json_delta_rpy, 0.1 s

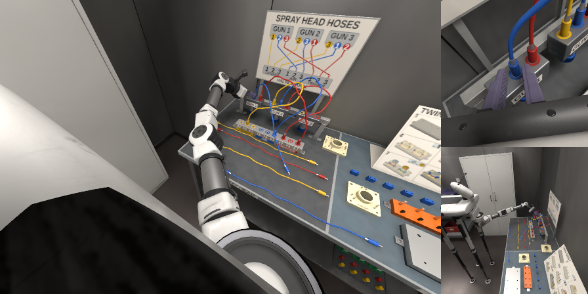R 982 305 176, 73 -48 -49, -55 -84 0, 22. Base. Camera 237 42 596, 56 36 -75, 53 -85 0

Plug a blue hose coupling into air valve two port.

{"arm": {"position": {"x": -17.1, "y": 11.0, "z": 0.3}, "rotation": {"roll": -0.3, "pitch": 0.6, "yaw": 0.6}}}
